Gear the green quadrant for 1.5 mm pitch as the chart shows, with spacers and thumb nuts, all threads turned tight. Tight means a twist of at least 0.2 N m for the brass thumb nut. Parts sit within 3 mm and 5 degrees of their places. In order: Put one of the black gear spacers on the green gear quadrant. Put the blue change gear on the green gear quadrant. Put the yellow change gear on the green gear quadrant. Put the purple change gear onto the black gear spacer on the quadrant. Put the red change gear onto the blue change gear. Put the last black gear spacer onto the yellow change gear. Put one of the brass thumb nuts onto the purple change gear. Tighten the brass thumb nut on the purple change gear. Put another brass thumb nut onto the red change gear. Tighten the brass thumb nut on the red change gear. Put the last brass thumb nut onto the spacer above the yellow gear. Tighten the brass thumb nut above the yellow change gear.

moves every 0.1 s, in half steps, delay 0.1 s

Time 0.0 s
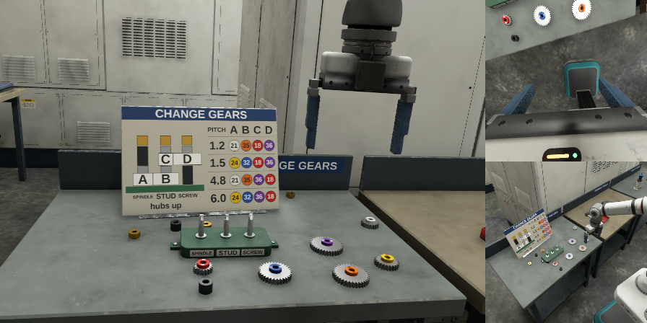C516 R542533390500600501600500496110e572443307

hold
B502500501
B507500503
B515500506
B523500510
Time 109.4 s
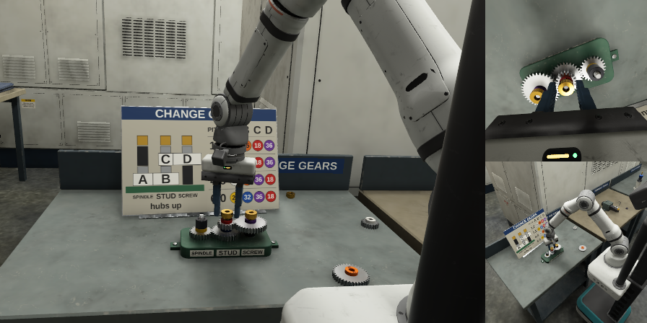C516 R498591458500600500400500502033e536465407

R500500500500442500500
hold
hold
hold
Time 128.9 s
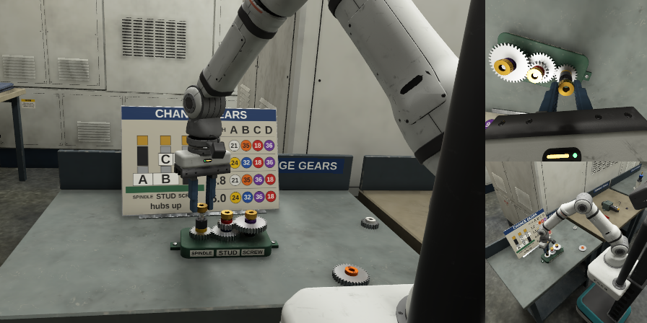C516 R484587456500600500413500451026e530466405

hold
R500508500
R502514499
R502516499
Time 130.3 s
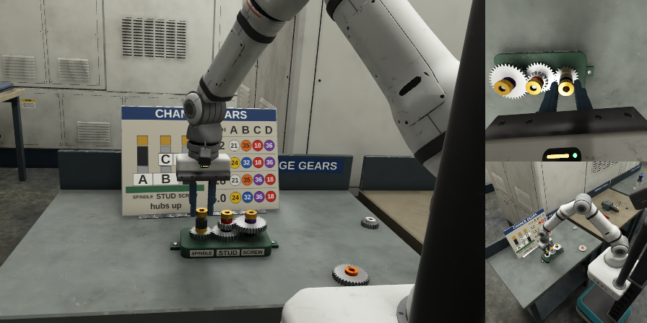C516 R484590456500600500401500489026e529468406

R500502500502622499500
R500502500500622497500
R502502499499622498500
R502502499500622500500
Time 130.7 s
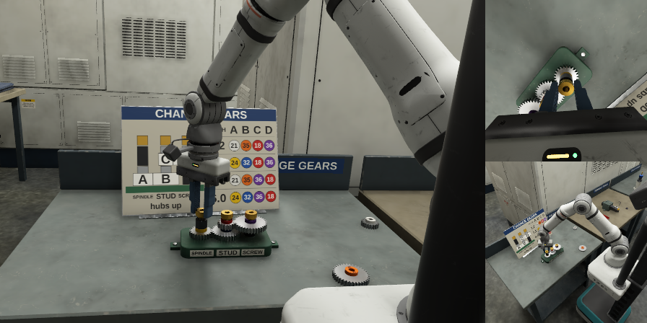C516 R484590456500600500425500566026e529468406

R502500499500622500500
R502500499499620498500
R502500499499620498500
R502500499499620498500
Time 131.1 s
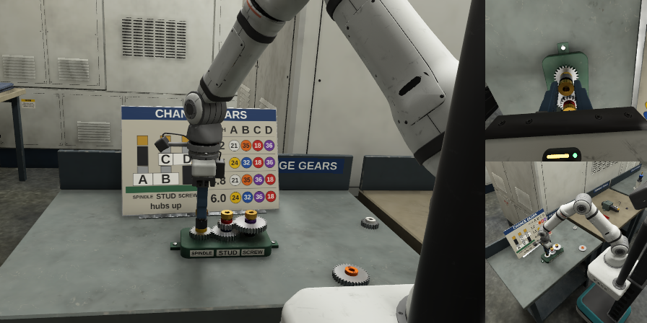C516 R484590456499600500499500600026e529467406

R502500499499620498500
R502500499499620498500
R500500497499622498500
R500500497500622497500
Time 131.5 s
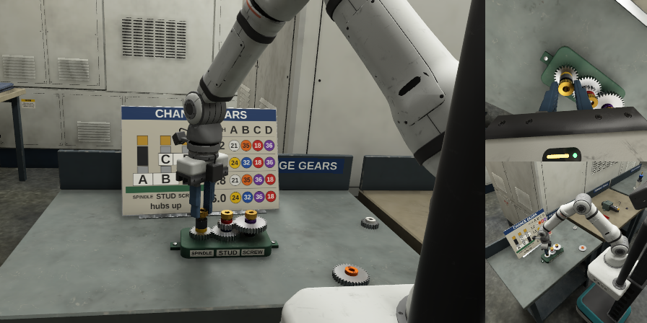C516 R484590456500600500573500568026e529468406

R500500497500620497500
R500500497500620500500
R500500497500620500500
R500500497500620500500
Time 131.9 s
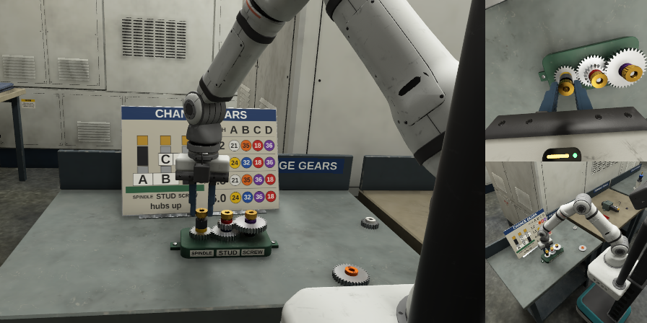C516 R484590456500600500600500491026e529468406

R500500497500620500500
R499500498499620498500
R499500498499620498500
R499500498500620497500
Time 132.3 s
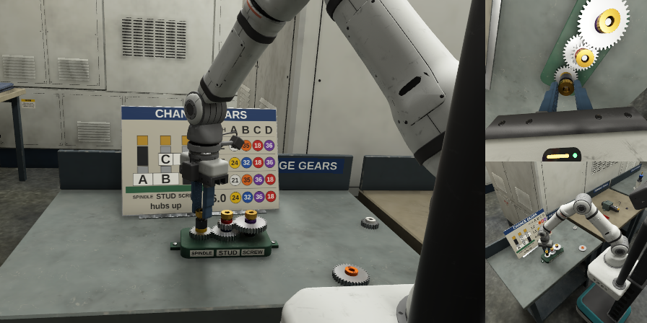C516 R484591456500600500561500420026e529468406

R499500498502618499500
R499500498500610500500
R499500498500588500510
R499500498500522500508
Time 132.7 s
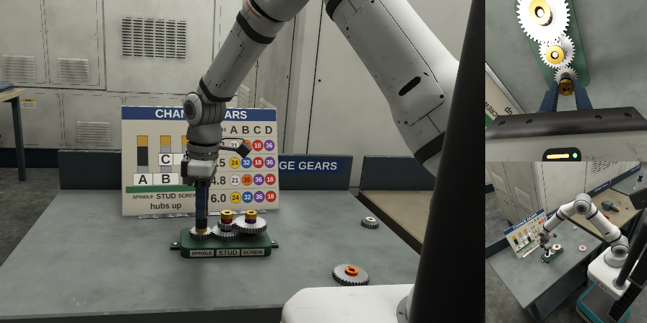C516 R484591456500600500485500401026e529468406

R499500498500454500500
R500500500500406500500
R500498500498388501500
R500498500498380501500
